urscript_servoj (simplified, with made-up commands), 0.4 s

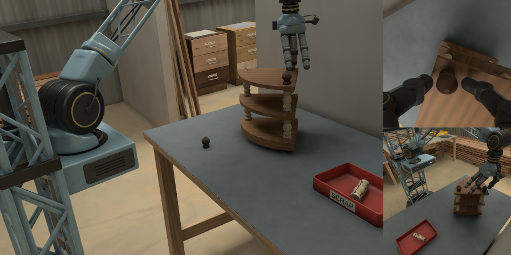R joints -18 50 -37 63 29 76 110, 898 -1 293, 0 0 -100, -59 -81 0, 42, tips 0 -33 176, 30 117 163, 0 32 178, -30 119 162. Torso joints 476. Base. Camera -215 -1014 684, 49 78 -39, 82 -57 -10
servoj([-0.3179, 0.8782, -0.6513, 1.0922, 0.4983, 1.3202, 1.9256])
rq_move(185)
set_thumb([0.000, -0.033, 0.176])
set_index([0.030, 0.117, 0.163])
set_middle([0.000, 0.032, 0.178])
set_ring([-0.030, 0.119, 0.162])
set_torso([0.476])
set_base([0.000, 0.000, 0.0000])

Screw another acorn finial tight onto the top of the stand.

servoj([-0.2537, 0.8517, -0.5174, 1.0859, 0.3980, 1.3016, 1.2174])
set_thumb([0.000, -0.034, 0.175])
set_index([0.030, 0.124, 0.158])
set_ring([-0.030, 0.124, 0.157])
set_base([0.000, 0.000, -0.0002])
